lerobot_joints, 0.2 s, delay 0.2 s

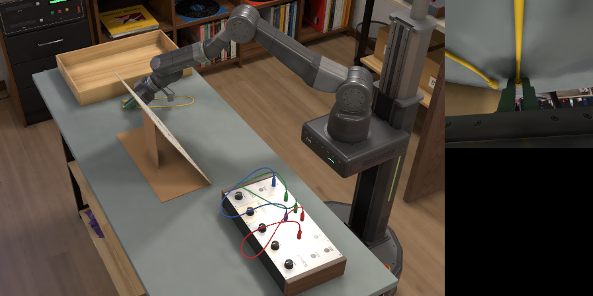R joints 44 70 46 47 22 121, 667 -568 875, 71 -30 -64, 39 92 0, 11. Torso joints 492. Base. Camera 1241 1156 2118, -39 -67 -63, -87 50 0
{"j1.pos": 44.3, "j2.pos": 70.3, "j3.pos": 45.6, "j4.pos": 47.1, "j5.pos": 22.5, "j6.pos": 120.8, "grip.pos": 10, "t1.pos": 492.3, "forward.pos": 0.0, "left.pos": 0.0, "turn_left.pos": 0.0}

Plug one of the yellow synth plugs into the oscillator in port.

{"j1.pos": 44.3, "j2.pos": 67.0, "j3.pos": 48.6, "j4.pos": 45.2, "j5.pos": 22.5, "j6.pos": 120.7, "grip.pos": 0, "t1.pos": 492.3, "forward.pos": 0.1, "left.pos": 0.2, "turn_left.pos": 0.0}
